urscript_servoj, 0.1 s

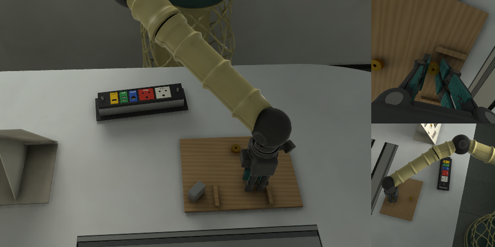R joints 106 17 53 57 121 73 -47, 981 -140 37, 0 0 -100, 97 -22 0, 22. Torso joints 780. Base. Camera 1429 -487 969, -58 20 -79, 29 96 2
servoj([1.8446, 0.2952, 0.9193, 0.9958, 2.1185, 1.2703, -0.8164])
rq_move(205)
set_torso([0.780])
set_base([0.000, 0.000, 0.0000])

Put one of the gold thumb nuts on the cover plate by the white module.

servoj([1.8817, 0.3141, 0.9290, 1.0349, 2.1045, 1.2712, -0.8409])
rq_move(228)
set_base([0.000, 0.000, -0.0003])
